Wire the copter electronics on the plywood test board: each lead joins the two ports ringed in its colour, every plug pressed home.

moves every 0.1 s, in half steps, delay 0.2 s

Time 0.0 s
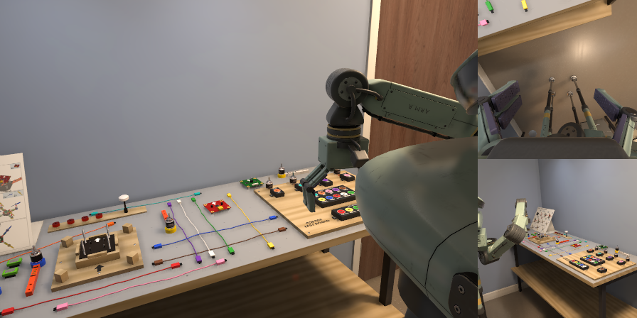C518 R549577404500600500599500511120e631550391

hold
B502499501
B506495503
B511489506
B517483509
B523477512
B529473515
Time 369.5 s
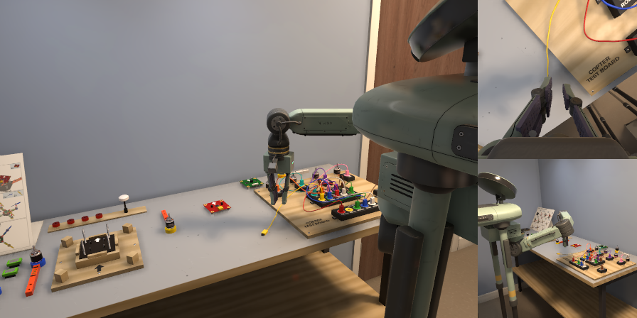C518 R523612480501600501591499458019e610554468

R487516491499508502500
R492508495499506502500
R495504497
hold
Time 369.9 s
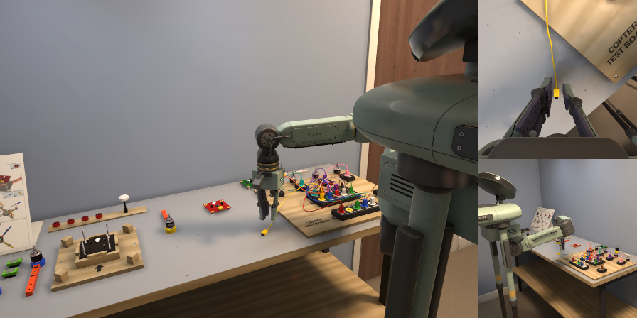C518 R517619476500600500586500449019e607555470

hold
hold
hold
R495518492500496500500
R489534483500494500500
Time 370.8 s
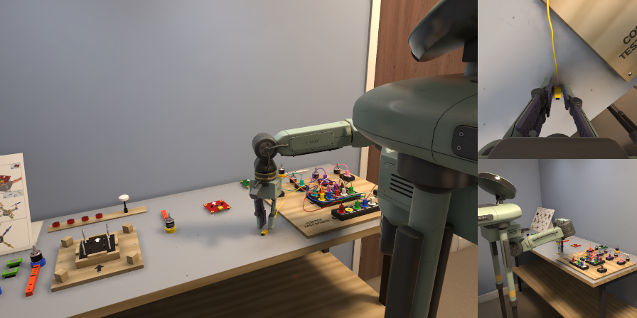C518 R515626473500600500587500451019e605558472

hold
R500502500
hold
R500500500500500500491
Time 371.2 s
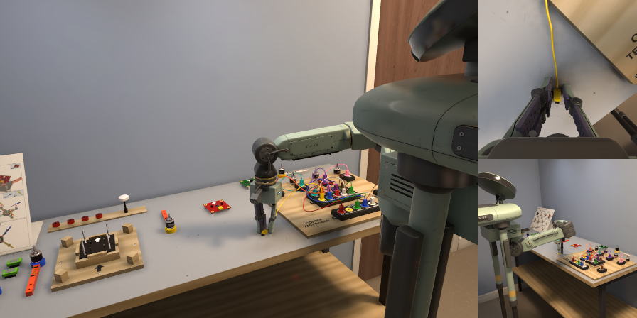C518 R515628473500600500587500451019e605559472

hold
hold
hold
hold
hold
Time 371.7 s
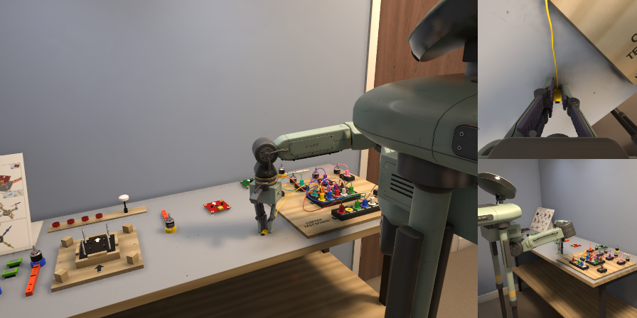C518 R515628473500600500587500451013e605559472

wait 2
R500484500
R502464501
R511434505504496501500
R526416512510488499500e522490488
R554406523520472494500e545488479
R583410537527460491500
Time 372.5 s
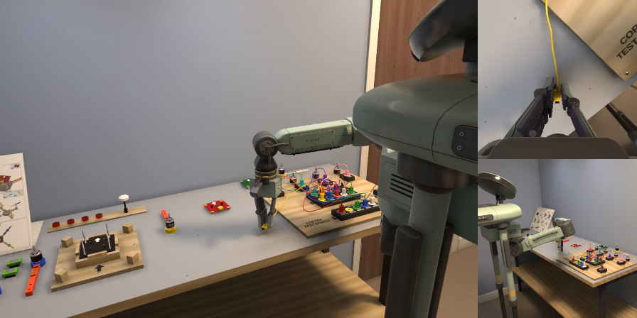C518 R516619473500600502588501452013e608555470

R608422547535450490500
R620440550539446492500
R630468556541442496500
R632494557540444500500
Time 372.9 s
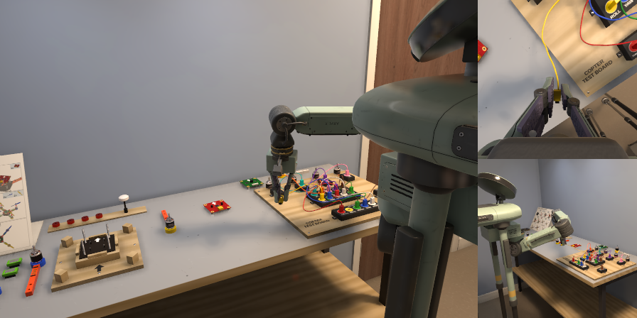C518 R534601481501597523598504481013e627553459

R630514556542448501500e647590374
R622528551540452500500e628602362
R594546540532464499500e586606387
R567562529522476500500e556600410
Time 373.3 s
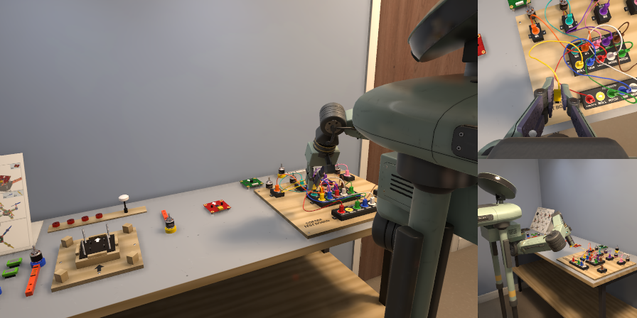C518 R561600493487587548598504521013e656571435

R545560520512486500500e533576438
R525540509506492502500
R511522505
hold
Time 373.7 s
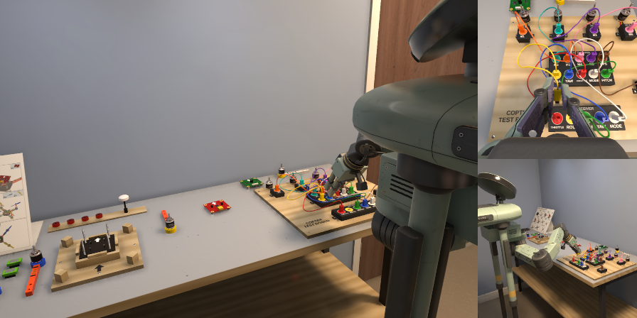C518 R574611498477579557593500537013e664587420

hold
hold
R500524500
R500546500
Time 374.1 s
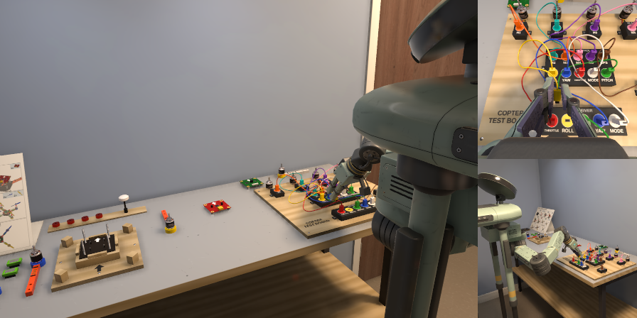C518 R575613499477579557593500537013e665588420

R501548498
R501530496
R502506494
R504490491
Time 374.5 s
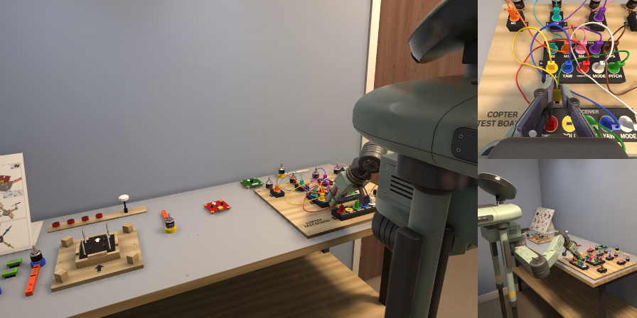C518 R575621498477579557593500537013e665593418

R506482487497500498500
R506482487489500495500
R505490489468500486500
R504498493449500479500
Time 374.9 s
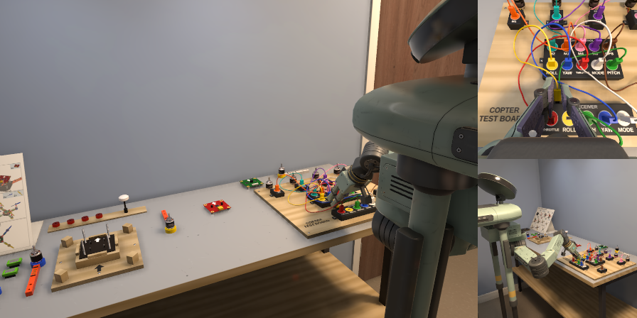C518 R576619496478581555593500537013e665589418

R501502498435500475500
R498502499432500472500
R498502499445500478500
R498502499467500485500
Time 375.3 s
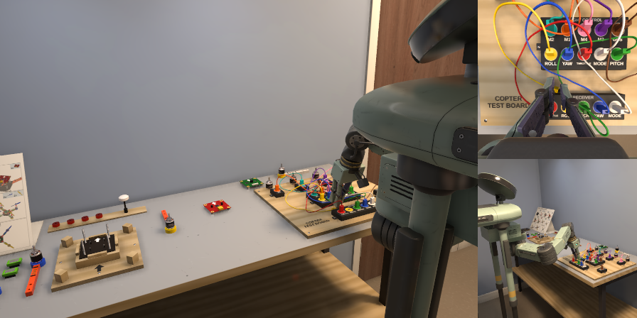C518 R576619495493598517593500537010e656573436

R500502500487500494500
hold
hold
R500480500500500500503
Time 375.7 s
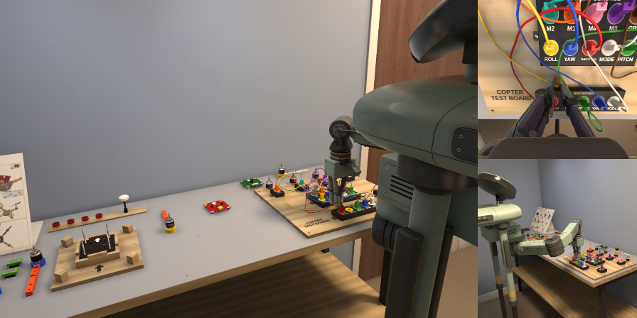C518 R576619495499600502593500537010e650570443

R500460500498502499504
R497446501498514499500
R493446500497530498500
R488464500497558501500
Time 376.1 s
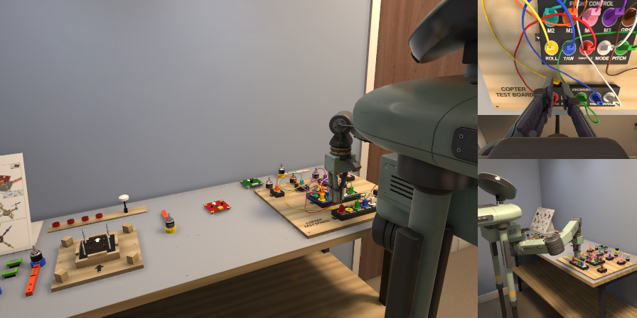C518 R576612495500600501594500534014e649566443

R483484501499584502500
R483496501500598500500
R481498500500600500500
R481498500500604500500
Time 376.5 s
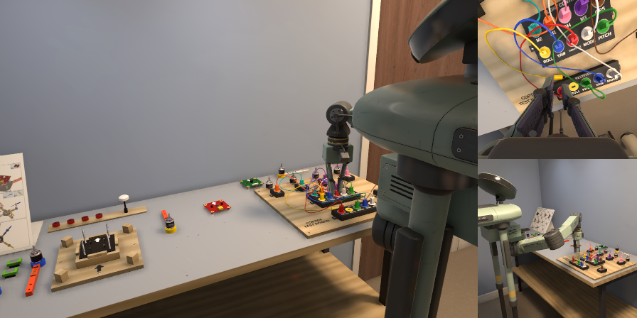C518 R573607495500600500598500482014e646559444

R481498500500602500500e487482506
R480498501500602500500e487488508
R480498501500602500500e490506515
R481498500500604500500e488496511
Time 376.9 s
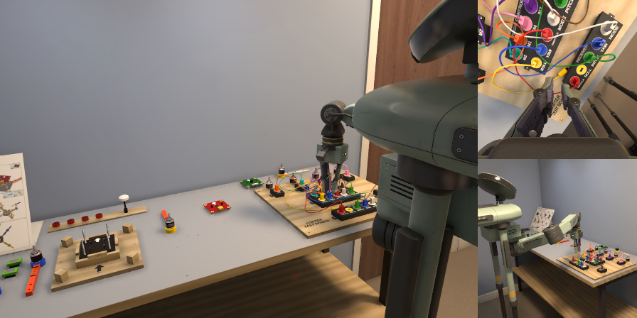C518 R569607495500600500561500421014e643553445

R481498500500598500500e491500511
R486498500500576500500e493506510
R490500501500552500500e497508508
R494500501500530500500
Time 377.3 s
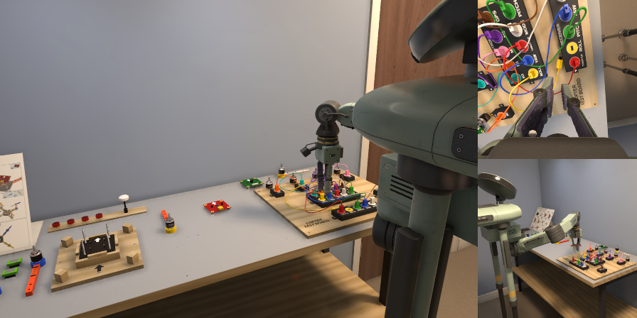C518 R565606495500600500499500400014e641554447

R497500501502518501500
R498500499500510500500
hold
hold
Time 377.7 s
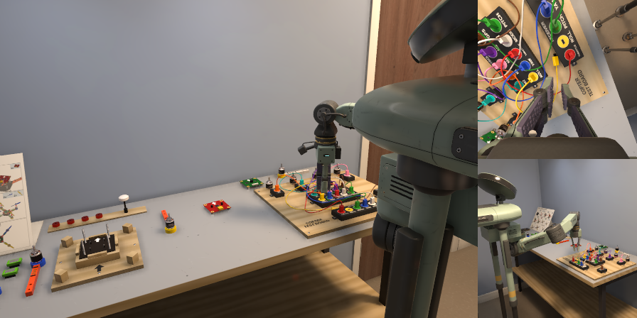C518 R564606495500600500483500401014e641553447

hold
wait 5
R500516500
R500536500500498500500
R500554500500496500500
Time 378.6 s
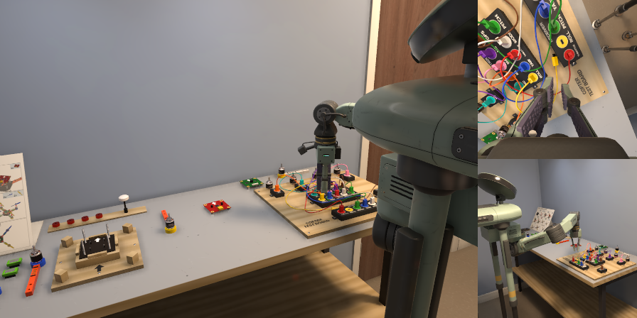C518 R564607495501600500483500401014e641554448

R501560503502496501500
R502558501502496501500
R500548500
R500534500
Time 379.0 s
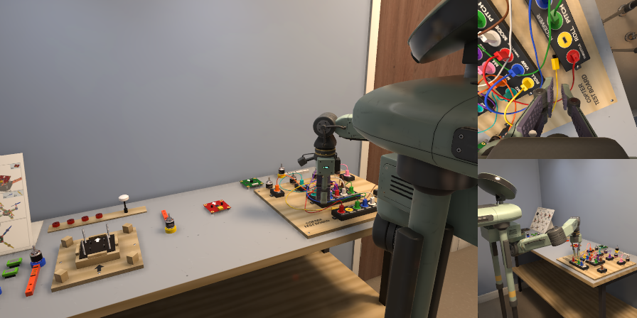C518 R564619495500600500485500401014e642559449

R499526502
R500514500
hold
hold
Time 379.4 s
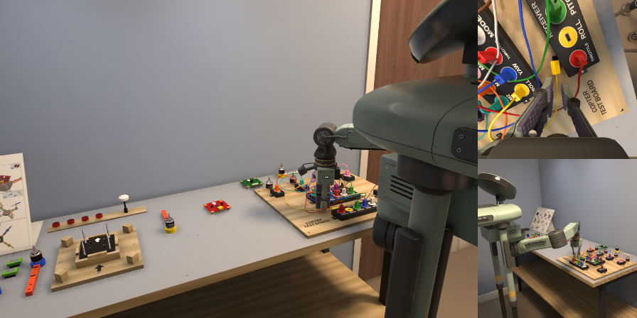C518 R564625495500600500486500401014e642562450

R500500500500500500486
hold
hold
hold
hold
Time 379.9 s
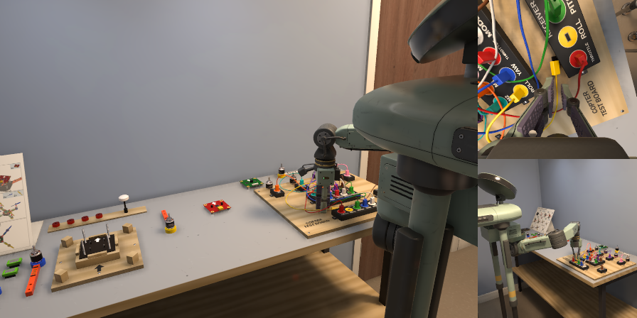C518 R564625495500600500486500401006e642562450

hold
hold
hold
hold
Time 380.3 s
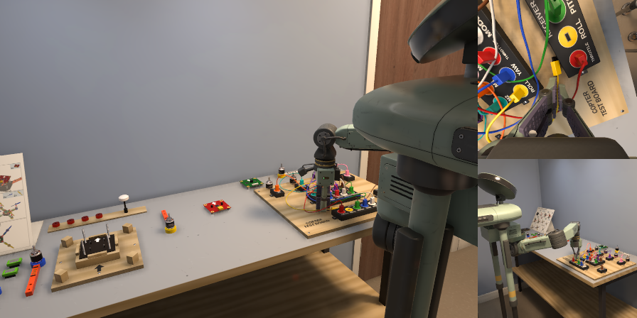C518 R564625495500600500486500401001e642562450

hold
hold
R494492501
R486484503
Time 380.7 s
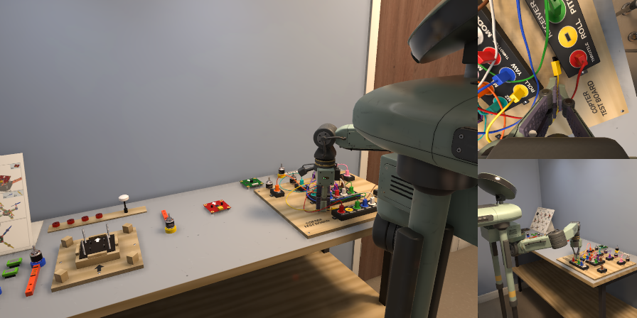C518 R564625495500600500486500401000e642562450

R473468504500508500500
R467456503500520500500
R462444499500540500500
R461444494500560500500e470472514
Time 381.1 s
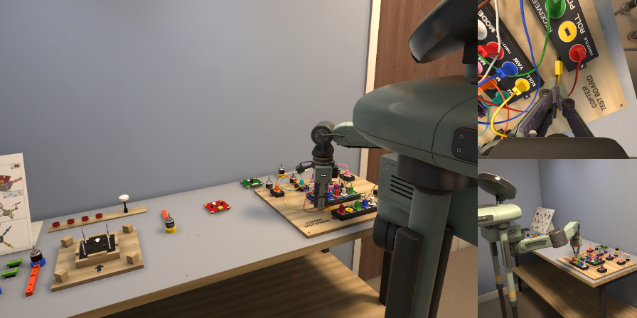C518 R561620496500600500482500402000e639558452

R464462486500580500500e477486514
R469486478499592502500e487502513
R473500473499600502500e489502510
R474506471500602500500e491506511
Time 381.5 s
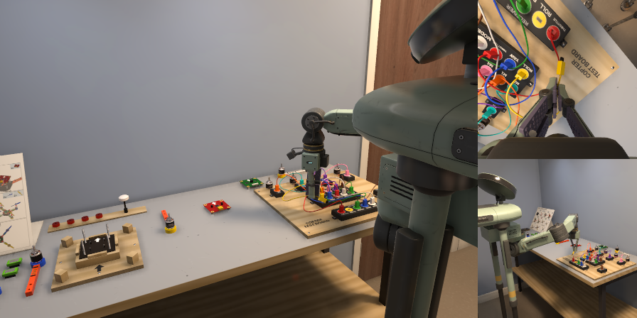C518 R553611494500600501440501420000e634554454

R475510472500600500500e488506511
R476514475499596502500e488494507
R481524481499572502500e492492502
R490534486498548499500e496514509
